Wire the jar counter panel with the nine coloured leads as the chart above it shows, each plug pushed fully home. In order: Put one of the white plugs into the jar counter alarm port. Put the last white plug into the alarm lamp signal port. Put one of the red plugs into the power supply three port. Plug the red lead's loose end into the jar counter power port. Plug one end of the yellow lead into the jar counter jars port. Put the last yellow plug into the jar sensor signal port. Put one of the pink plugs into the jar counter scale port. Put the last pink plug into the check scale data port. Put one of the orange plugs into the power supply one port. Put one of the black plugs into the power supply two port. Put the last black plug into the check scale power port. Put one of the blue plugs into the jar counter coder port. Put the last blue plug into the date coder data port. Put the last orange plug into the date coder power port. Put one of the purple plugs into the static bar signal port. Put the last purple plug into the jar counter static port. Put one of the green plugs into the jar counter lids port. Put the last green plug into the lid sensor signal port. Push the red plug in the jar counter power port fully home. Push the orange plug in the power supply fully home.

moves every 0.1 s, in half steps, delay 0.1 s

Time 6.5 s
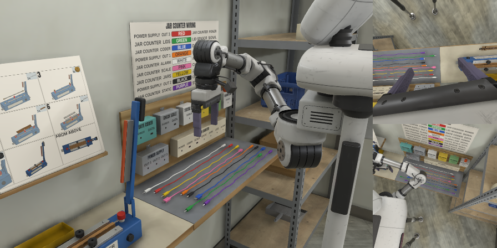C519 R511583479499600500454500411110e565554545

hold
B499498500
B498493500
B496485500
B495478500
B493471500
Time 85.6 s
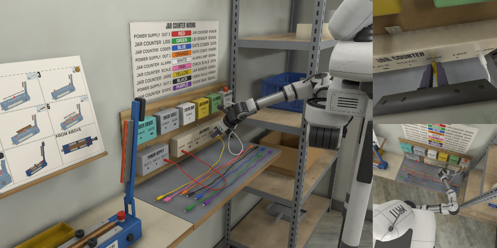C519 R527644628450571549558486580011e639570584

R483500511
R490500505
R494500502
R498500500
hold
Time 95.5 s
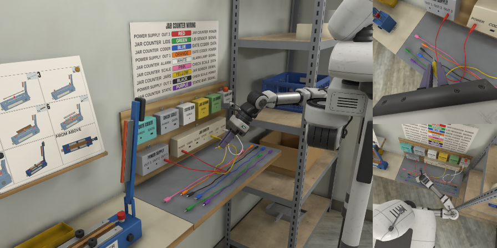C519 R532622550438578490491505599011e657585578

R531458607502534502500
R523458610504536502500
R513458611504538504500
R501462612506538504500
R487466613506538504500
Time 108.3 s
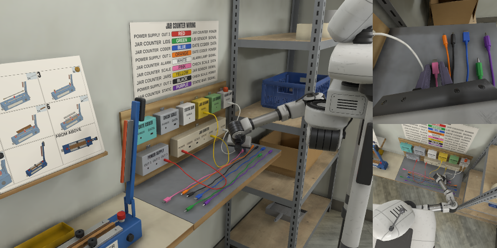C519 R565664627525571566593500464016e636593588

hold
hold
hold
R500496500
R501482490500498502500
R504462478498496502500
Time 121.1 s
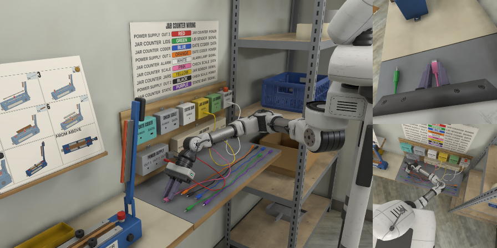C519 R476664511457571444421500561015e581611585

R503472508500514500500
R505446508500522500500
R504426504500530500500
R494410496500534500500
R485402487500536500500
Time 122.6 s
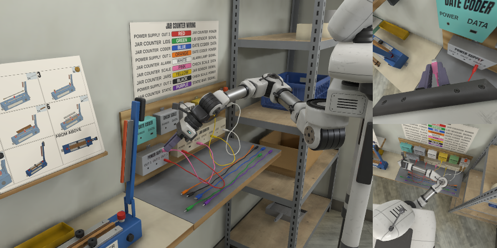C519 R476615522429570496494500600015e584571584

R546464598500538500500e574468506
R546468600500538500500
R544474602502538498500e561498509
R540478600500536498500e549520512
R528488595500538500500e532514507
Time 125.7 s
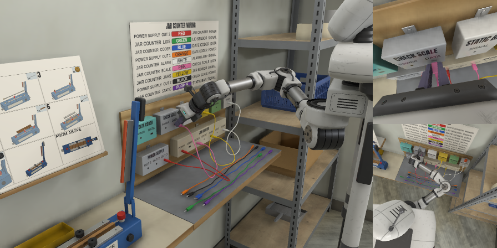C519 R485608570448572545562495579015e596566585

R496498504483490509500
R496500504495494514500
R496500502509502509500
R496500502512504505500
R496500502
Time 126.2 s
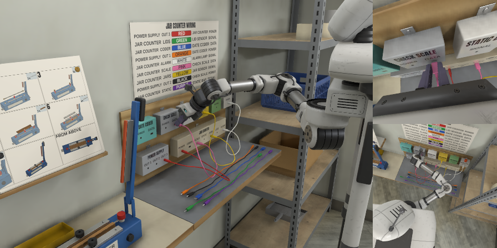C519 R485608570443571543560500580015e598571587

hold
hold
R492500503
R490500505
R485500509
R483500511
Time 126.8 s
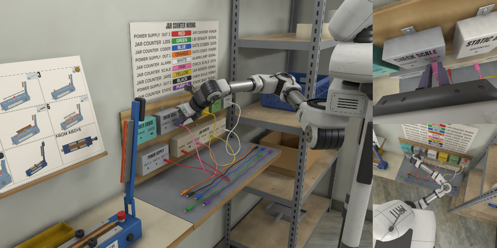C519 R485608570444571543560500580015e598571587

hold
hold
R496500502
R500500500
R500500498
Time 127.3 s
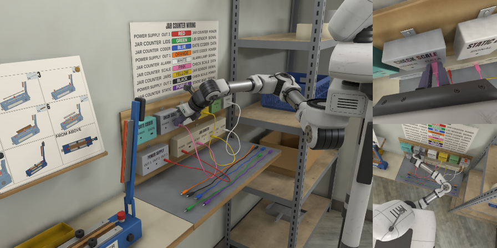C519 R484608571443570543560500580015e597571587

hold
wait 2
R500500498500500500510
R500500498500500500509
hold
hold
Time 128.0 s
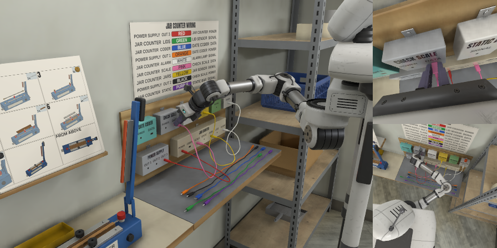C519 R484608571443570543560500580022e598571587

R502498500
R511486493500498500500
R522474482500496500500
R539468459500488500500
R553474442500480498510
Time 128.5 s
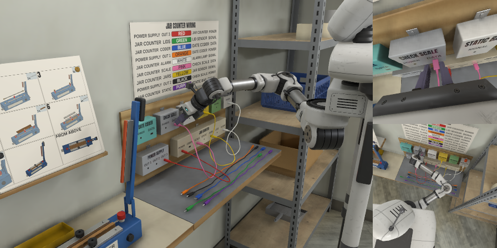C519 R488604566441570541557500582024e601569587

R558494424500472498500
R557518416500466498500
R547546416500462498500
R539566421500462500500
R526582426500464500500
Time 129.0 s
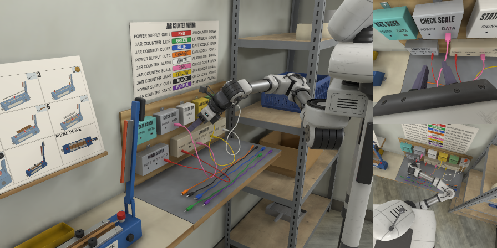C519 R500608548433570525534499594034e610572588

R517592433500464500500
R509598443498464500500
R506602450498466500500
R502604456498464498500
R497604462500464498500
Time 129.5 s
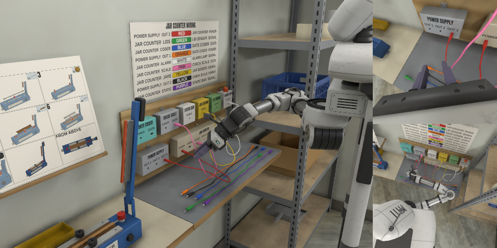C519 R503635532429570501500499600034e612592591

R490598471500466500500
R488588479498468500500e498538498
R485568487498476500500e492516499
R487546493498486500500
R492524497498494500500
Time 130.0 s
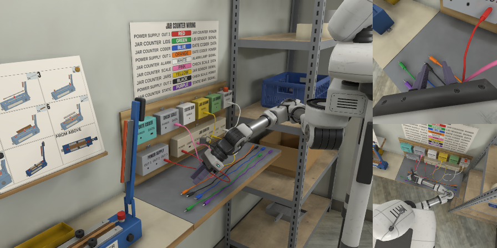C519 R500655527431571485478499597034e612600591

hold
hold
hold
R490502497500506498500
R480506494500512498500
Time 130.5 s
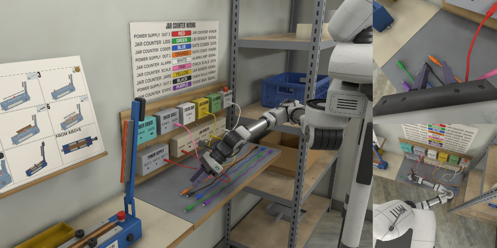C519 R500656527431571483476500597034e611602591

R469510489500520500500
R465514487500524500500
R467520489500522500500
R472524494502518500500
R482524497
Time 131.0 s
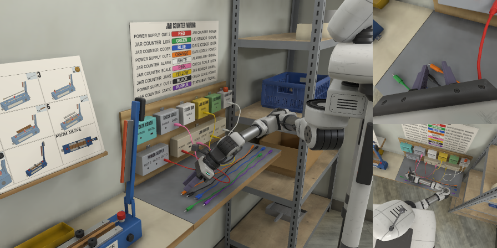C519 R491661524430571496495500600034e598613589

R490522497
hold
R500504500
hold
R500500500500500500466
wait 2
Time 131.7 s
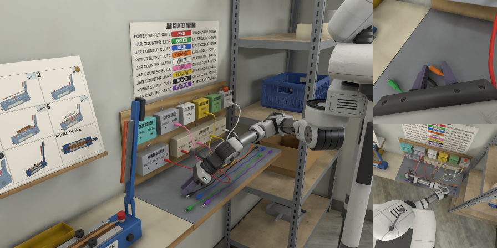C519 R490664524430571497496500600034e597616588

hold
hold
hold
hold
hold
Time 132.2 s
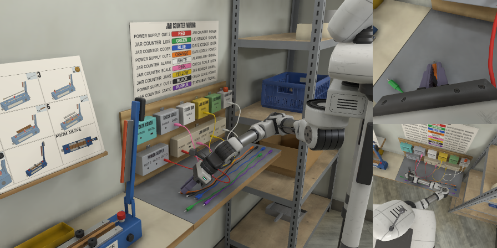C519 R490663524429571497496500600011e597616588

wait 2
R500502500502506498500
R502500502504514498500
R502494502506524498500
R502480502506530498500
R492456501502534498500
R478434502498534500500e435484485
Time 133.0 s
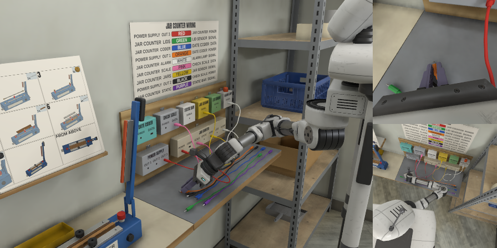C519 R490662524431571510510497599011e591618586

R457430507496536500500
R441436509498538500500
R427448510498540500500
R418456515500538502500
R416474523500536502500
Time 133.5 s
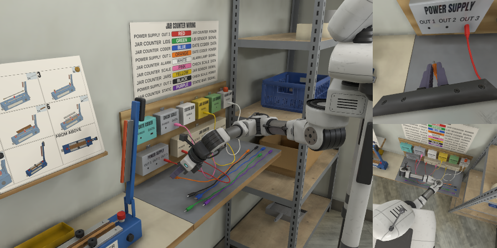C519 R477645527438572531545499589011e566613578

R422488528500532502500
R442500525500526502500
R464504519500518502500e473480484
R485506511
R496502506
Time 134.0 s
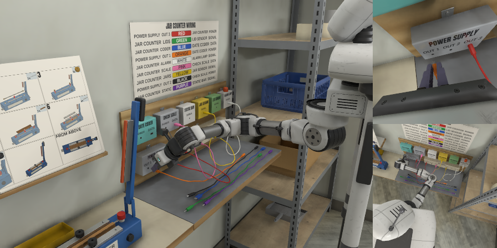C519 R462643532446572544563500577011e556610571

hold
hold
R492502505
R485502511
R483502513
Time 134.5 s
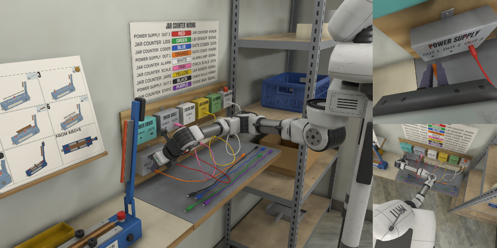C519 R461643533446572545564500577011e556609571

R485500511
R487500509
R489500507
hold
R494500505
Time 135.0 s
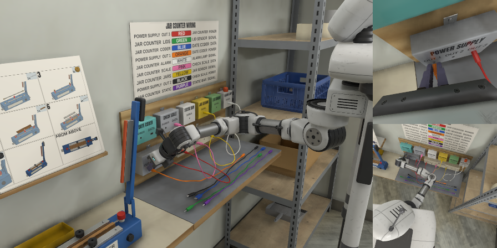C519 R458644535447572544564500577011e555609571

hold
hold
R491500507
R489500509
R485500511
R485500513
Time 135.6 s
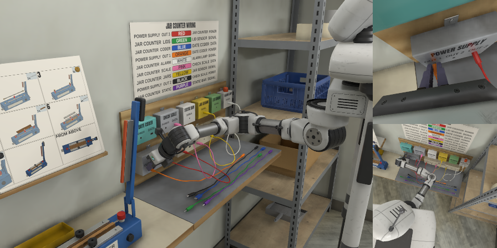C519 R458644536447573544564500577011e555609571

R485500513
hold
R494500505
R498500504
R498500502
hold
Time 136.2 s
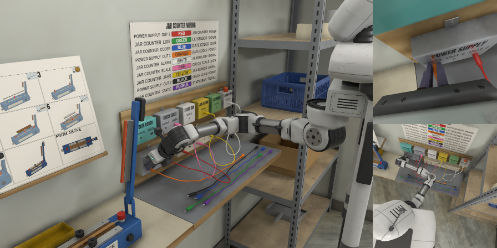C519 R457644536447572544564500577011e555609571

hold
R500500500500500500500
hold
hold
hold
R500500500500500500510
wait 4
